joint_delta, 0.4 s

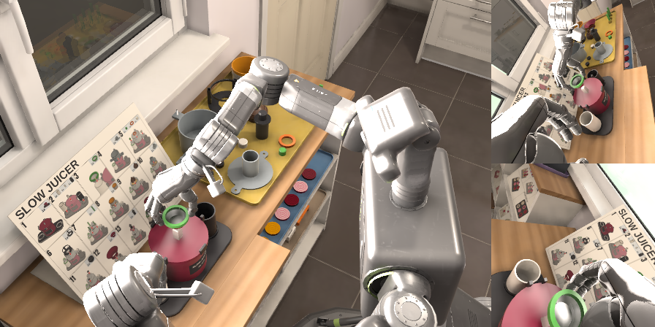R joints 104 28 -80 106 69 -81 58, 507 -22 1003, 0 0 -100, 94 35 0, 52, tips 15 12 124, 24 79 125, 6 79 125, -10 43 56, -22 42 51. L joints 102 49 -48 81 114 -107 -31, 462 261 1153, 0 0 -100, -20 98 0, 30, tips 15 -25 124, 24 -69 125, 6 -69 125, -10 -40 66, -21 -39 60. Torso joints 220. Base. Camera 261 667 1957, 8 -67 -74, -99 -13 0

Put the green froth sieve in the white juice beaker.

R499318468321446500555485t501515498i498493499m500492498r500499501l501499501 L501499500500500500501501t500500500i500500500m501500500r500500501l500500500 B500500500
